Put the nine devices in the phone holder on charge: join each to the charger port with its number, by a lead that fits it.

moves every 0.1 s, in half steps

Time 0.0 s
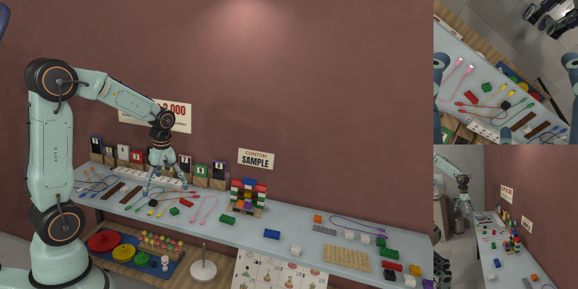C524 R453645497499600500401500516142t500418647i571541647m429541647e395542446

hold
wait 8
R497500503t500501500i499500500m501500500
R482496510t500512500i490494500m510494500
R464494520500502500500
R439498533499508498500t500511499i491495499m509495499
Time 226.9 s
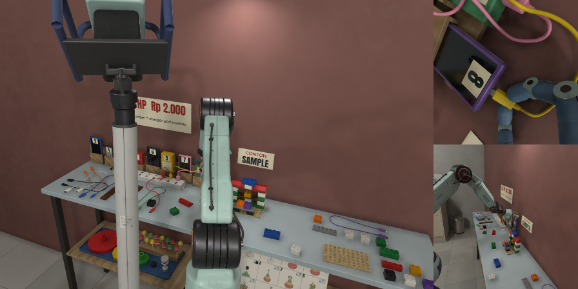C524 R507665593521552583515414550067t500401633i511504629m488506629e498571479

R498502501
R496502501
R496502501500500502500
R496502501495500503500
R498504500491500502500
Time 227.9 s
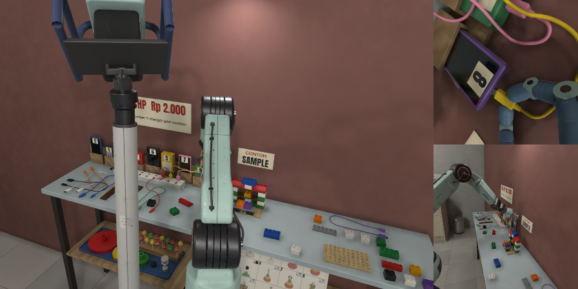C524 R506665592519561577519421559068t500401633i511504629m488508629e499570477

R502498500
R502492500
R501486502
R501484504
R501488502
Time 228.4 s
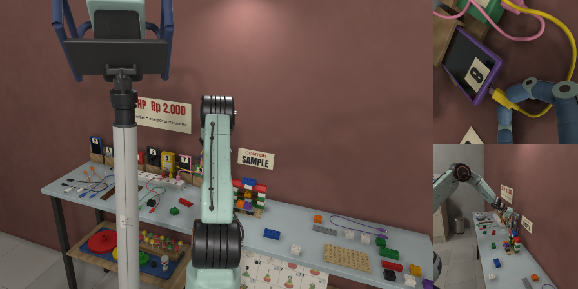C524 R506663592519562577519421559067t500401633i511503628m487506629e499569477

hold
hold
hold
R501504502507504496500
R501506504514510493500
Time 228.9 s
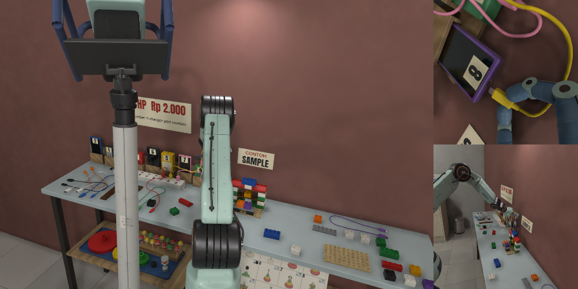C524 R507662592522558578518419555067t500401633i511503628m487506629e498569477

R499508506518510492500
R497508505518510492500
R497508503512506494500
R500508500
R500506498501500502500
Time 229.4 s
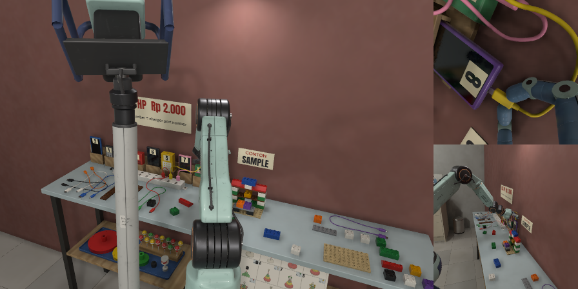C524 R507664593529549582518413546067t500401633i511503628m487506629e496573480

R500506500503500505500
R502506500504500507500
R502506499502500511500
R503504497494500509500
R503504497486500507500
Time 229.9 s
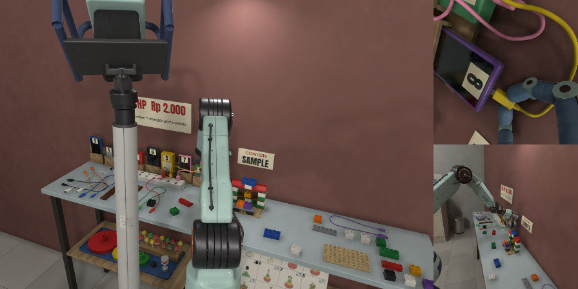C524 R507665593525552582524415546068t500401633i511504628m487507629e497572479

R500504498482500508500
R499504498482500508500
hold
R498502500
hold
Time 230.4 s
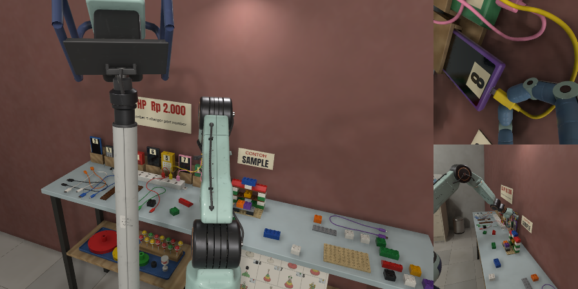C524 R507665592523560577527420554068t500401633i511504628m487507629e498571478

hold
R499504498t500494496
R497504493
R497504495t500494496
hold
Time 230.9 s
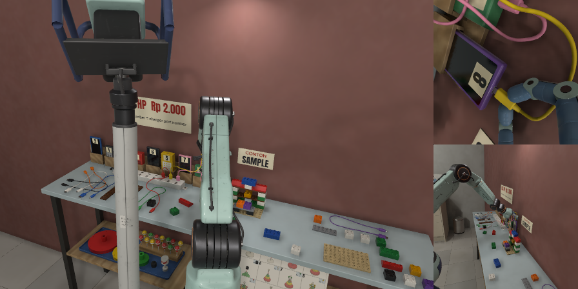C524 R506665591523560577527420554072t500394629i511505629m487507629e497570478

R498504500
hold
Ri493497501m507496501
hold
hold
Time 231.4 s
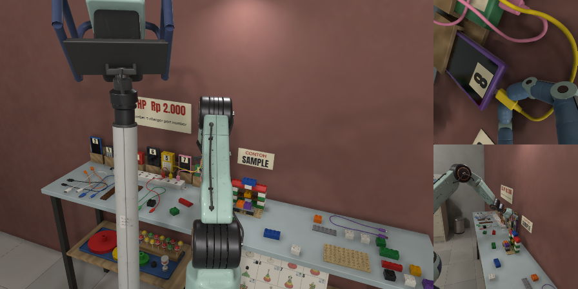C524 R506665591523560577527421554072t500393628i511504632m487506633e497570478

Ri492498498
Ri492498498m508497497
Ri492498498m508496498
Ri492498498m508496498
hold
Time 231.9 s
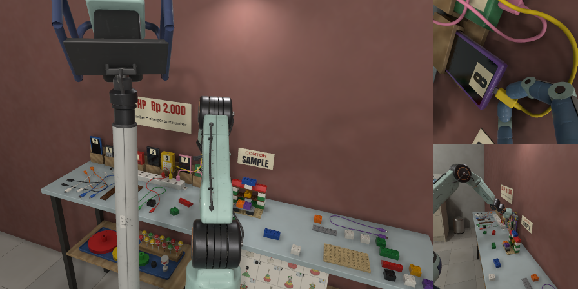C524 R506665591523560577527420554072t500393628i511503635m487506636e497570478

hold
hold
R499504498
R497504495
hold
hold
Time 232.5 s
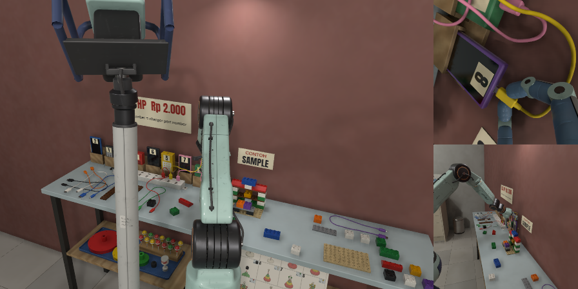C524 R506665591523560577527420554072t500393628i511503635m487506636e497570477

hold
R500506500
R500508498
R500510498
R498510500
R500510502
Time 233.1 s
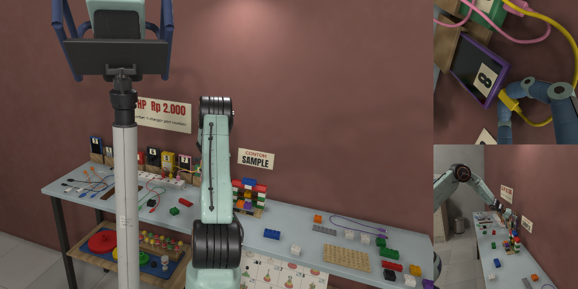C524 R506666590523560576527421554072t500393628i510503635m486505636e497570478

R503504503
R501504502
R498504500
R498504500
hold
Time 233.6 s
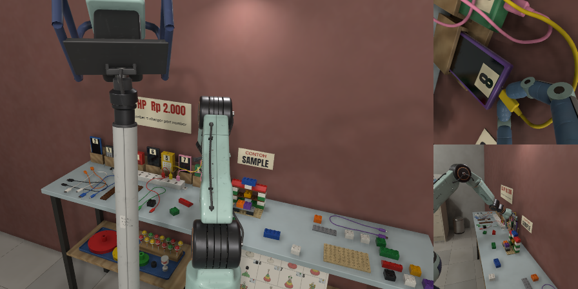C524 R506666590523560577527420554072t500393628i510503635m486505636e497570478

hold
R500504502
R499506504
R499506506
R499506504
R500508502
hold
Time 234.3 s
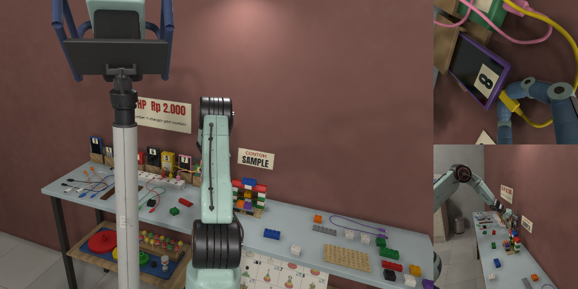C524 R506666591523560577527420554072t500393628i510504635m487506636e497571478

R500508502
hold
hold
hold
R498502501
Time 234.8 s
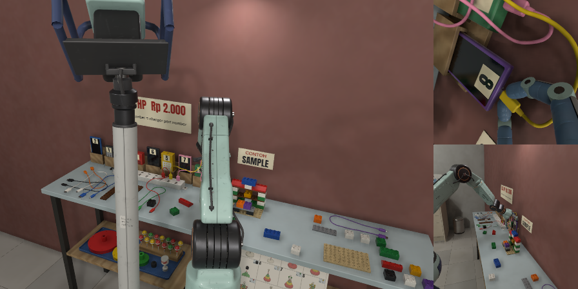C524 R506667591523560577527420554072t500393628i510504635m487506636e497571478

hold
hold
R500504500
hold
hold
Rt500500502i508505501m494503498
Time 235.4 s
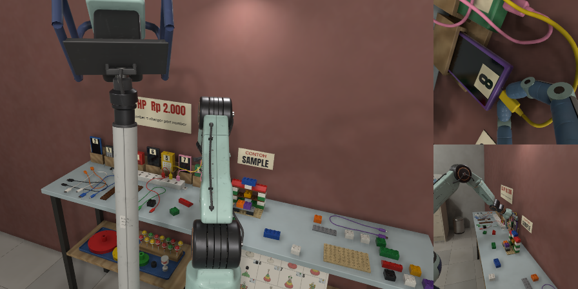C524 R506666591523560577527420554072t500393628i510503635m486505636e497571478

Rt500514512i506504499m494504498
Rt500519514i506504498m494504498
Rt500516512i513509506m487509506
Rt500508506i506505505m497504504
Ri501502504m502500503
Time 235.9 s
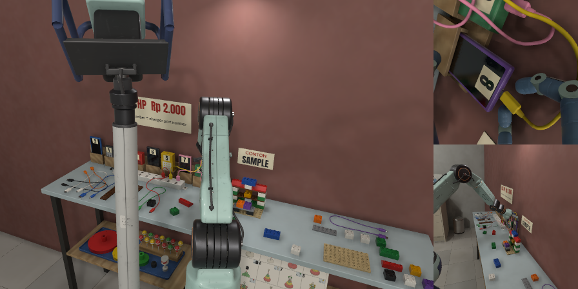C524 R506667591523560576527421554079t500411643i522512639m476513638e497571478

Ri498500503m507497502
Rt500499500i499500503m507497502
Rt500498499i500501503m502500503
Rt500497499i499501503m498502504
Rt500497499i499501503m495503504
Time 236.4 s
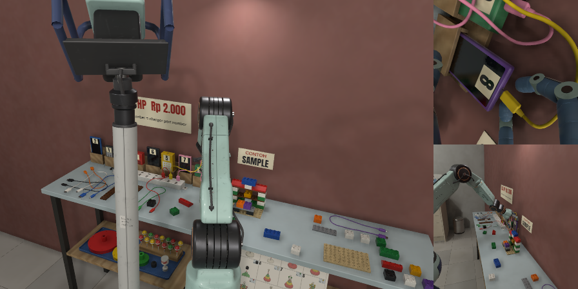C524 R506667591523560577527420554073t500410643i520511642m482511641e497571478

Ri499502503m494503504
R501500502498500500500i501503503m491504504
R505492505492500500500i505506504m489506504
R507484506484500500500i509508504m488508504
R506476508481500502500i513511504m489511504
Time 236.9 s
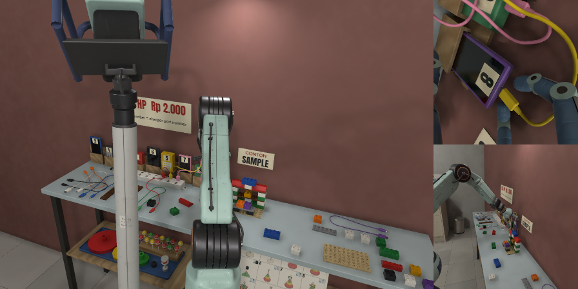C524 R506665590523565573527424559077t500407642i520509644m476509644e497570477

R506474510481500502500i513513504m491514504
R506480510481500502500
R504484511481500502500
R505486514481500502500
R505486514481500502500
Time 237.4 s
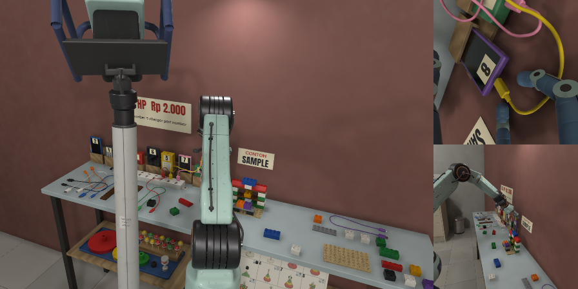C524 R506661590522577560528436571083t500407642i526509645m473510645e498570477

R503490513
R503494513498498501500i497509501m505508501
Ri496512502m507510502
Ri497513502m508510502
Rt500508503i499514503
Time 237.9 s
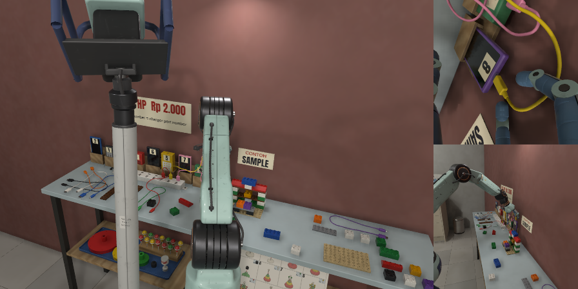C524 R506660590522580556529440575081t500408642i525509646m475509646e498570478

Rt500509504i501515503m504512502
Rt500527510i503517503m502514501
Rt500528508i505518502m499515500
Rt500528506i505518501m499515498
Rt500528503m499515498
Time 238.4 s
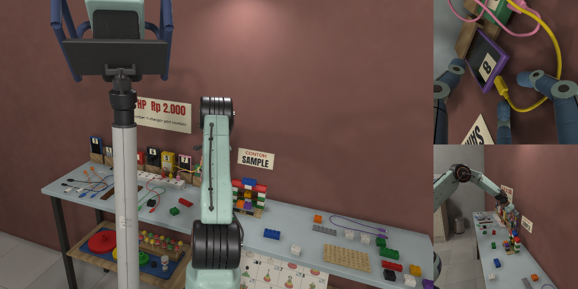C524 R506660590521580556529440575060t500439653i525510646m476511646e498570478

Rt500525500i505517501m498515499
Rt500520498i506518501m496517501
Rt500513497i507518502m495517503
hold
hold
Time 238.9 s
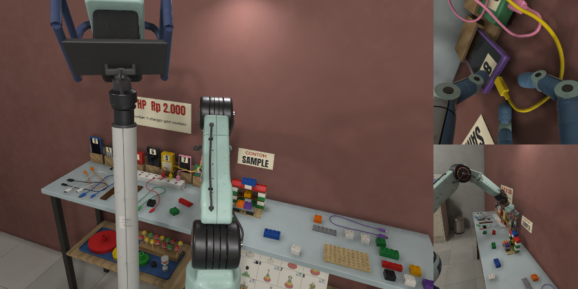C524 R506660590522580555529441575042t500468651i525511645m476513643e498571478

R507498516t500499491i502505488m497503489
R506500518t500500485
Rt500500483i501504490m499502491
Ri495501497m506500497
Rt500504495i495501501m505501501
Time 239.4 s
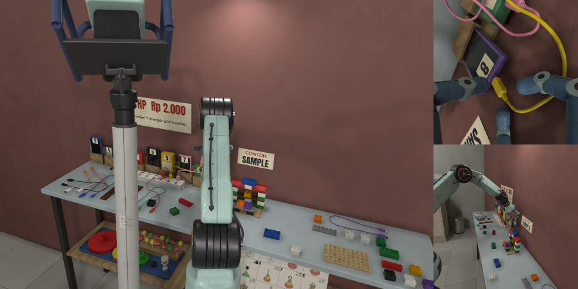C524 R507661591522580556528440575038t500469635i523509631m477509632e498571478

Rt500505498i495502501
Rt500508499i495502501m505501501
Rt500508499
hold
Rt500504500
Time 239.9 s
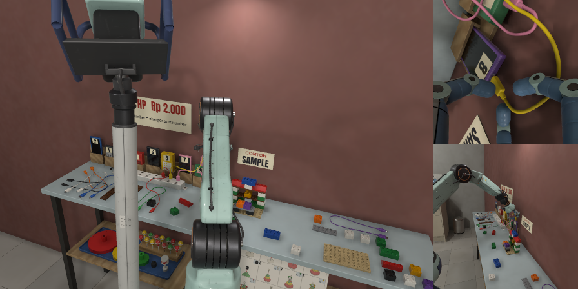C524 R506660591522580557528440574025t500479632i519507632m482507633e498571478

R505502505t500502498i492500497m507499497
R509500506t500509494i484495490m516494490
R509498506t500515490i476490482m524490482
R507498506t500516489i478490482m522490481
Rt500511495i486494491m515492489
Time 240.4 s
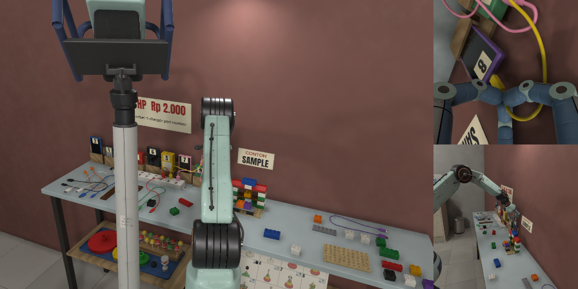C524 R508660592521580556528440575001t500488626i507501625m494502626e498571479

Rt500508498i488495493m513494492
R500500500t500506499i490496495m511495494
R498506500t500505499i491497496m509496495
R496510499t500503500i493498498m507497497
R497514497t500501501i496500500m504499499
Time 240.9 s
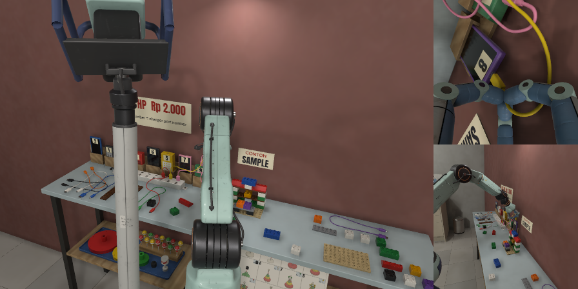C524 R507660591521580556528440575000t500490629i507502628m494502628e498571478

R496516499t500499502i499501502m501500501
hold
hold
Ri498499500m503498499
R502510500
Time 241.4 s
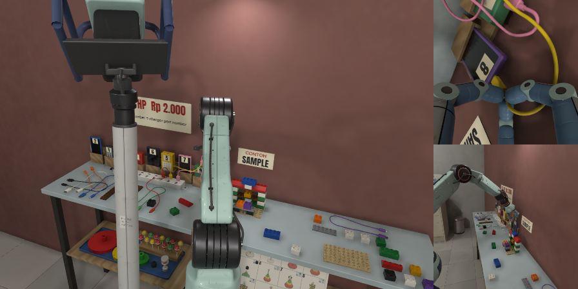C524 R506660591521580556528440575003t500489630i507504630m493505630e498571478

hold
hold
R501512502
R501516502
R501522502
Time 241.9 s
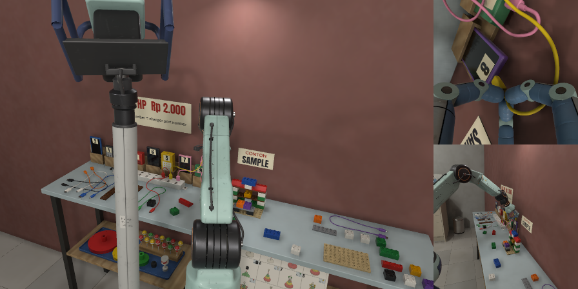C524 R506661591521580556528440574003t500489630i507504630m493505630e498571478

R502524500
R502524500
R503522505
R504522507
R504522507
